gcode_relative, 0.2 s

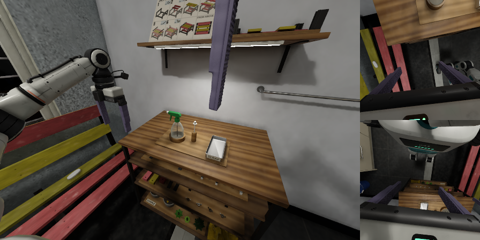R 305 2 452, 0 0 -100, 0 100 0, 128. L 423 503 235, 0 0 -100, 0 -100 0, 128. Base. Head 28 28. Camera 151 43 500, 78 42 -47, 47 -88 0

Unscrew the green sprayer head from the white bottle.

T1 G91 G1 X-0.1 Y0.5 Z-0.1
M100 (base) 3.6 0.0 6.3
